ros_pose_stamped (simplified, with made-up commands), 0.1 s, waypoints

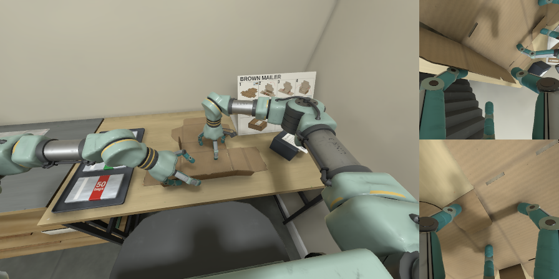R 551 -88 17, 1 0 -100, -51 86 -1, 111, tips 0 -63 147, 57 31 146, -54 31 147. L 366 28 94, 7 -61 -79, 93 -25 28, 88, tips 0 52 147, 45 -25 147, -45 -26 147. Base. Camera 102 -10 535, 69 -9 -71, -13 -99 0
right_pose: {position: {x: 0.5513, y: -0.0880, z: 0.0171}, orientation: {x: -0.267, y: 0.964, z: -0.003, w: 0.003}}
right_gripper: {position: 0.1110}
right_thumb: {thumb_x: 0.0000, thumb_y: -0.0631, thumb_z: 0.1466}
right_index: {index_x: 0.0569, index_y: 0.0312, index_z: 0.1462}
right_middle: {middle_x: -0.0544, middle_y: 0.0309, middle_z: 0.1465}
left_pose: {position: {x: 0.3662, y: 0.0284, z: 0.0936}, orientation: {x: 0.775, y: 0.541, z: -0.154, w: 0.287}}
left_gripper: {position: 0.0880}
left_thumb: {thumb_x: 0.0000, thumb_y: 0.0525, thumb_z: 0.1467}
left_index: {index_x: 0.0449, index_y: -0.0251, index_z: 0.1467}
left_middle: {middle_x: -0.0451, middle_y: -0.0258, middle_z: 0.1467}
base: {forward: 0.0000, left: 0.0000, turn_left: 0.000}

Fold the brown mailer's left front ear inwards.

right_pose: {position: {x: 0.5506, y: -0.0882, z: 0.0032}, orientation: {x: -0.264, y: 0.965, z: 0.002, w: 0.000}}
right_gripper: {position: 0.1119}
right_thumb: {thumb_x: 0.0000, thumb_y: -0.0611, thumb_z: 0.1476}
right_index: {index_x: 0.0554, index_y: 0.0342, index_z: 0.1472}
right_middle: {middle_x: -0.0594, middle_y: 0.0299, middle_z: 0.1465}
left_pose: {position: {x: 0.3429, y: 0.0537, z: 0.0944}, orientation: {x: 0.770, y: 0.468, z: -0.216, w: 0.377}}
left_gripper: {position: 0.0881}
left_thumb: {thumb_x: 0.0000, thumb_y: 0.0523, thumb_z: 0.1467}
left_index: {index_x: 0.0448, index_y: -0.0254, index_z: 0.1469}
left_middle: {middle_x: -0.0445, middle_y: -0.0251, middle_z: 0.1465}
base: {forward: 0.0001, left: 0.0002, turn_left: 0.000}
